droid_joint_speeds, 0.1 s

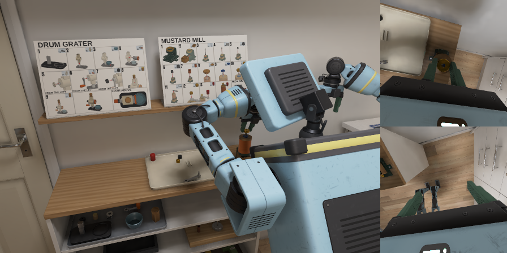R joints 163 58 -95 100 118 -115 47, 437 -334 275, 0 0 -100, 0 -100 0, 110. L joints 140 16 -82 98 87 -98 -99, 523 18 190, 38 1 -92, 0 -100 -1, 31. Torso joints 329. Base. Camera -441 551 674, 89 -23 -40, -26 -97 -1

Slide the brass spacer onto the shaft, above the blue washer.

[-0.01, -0.02, -0.01, -0.03, -0.01, 0.00, -0.02, 0.00, -0.09, 0.03, -0.05, 0.05, -0.08, 0.06, 0.02, 0.79, -0.001, 0.000, 0.000, 0.00]
